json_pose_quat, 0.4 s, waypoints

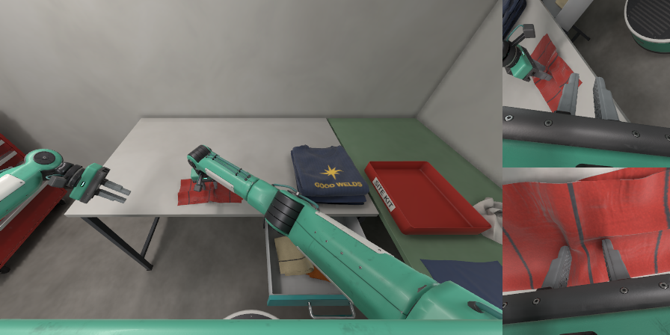R 664 190 815, 15 1 -99, -10 100 0, 41. L 497 422 972, -4 -77 -64, -55 55 -63, 20. Base. Head 0 45. Camera 136 4 1469, 71 0 -71, 0 -100 0
{"right": {"position": [0.664, 0.190, 0.815], "rotation": [0.077, -0.049, 0.996, 0.004], "gripper": 0.041}, "left": {"position": [0.497, 0.422, 0.972], "rotation": [0.139, 0.252, -0.870, 0.400], "gripper": 0.020}, "base": [0.000, 0.000, 0.000], "head": [0.001, 0.785]}

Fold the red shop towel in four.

{"right": {"position": [0.664, 0.189, 0.811], "rotation": [0.076, -0.045, 0.996, 0.003], "gripper": 0.029}, "head": [0.001, 0.786]}
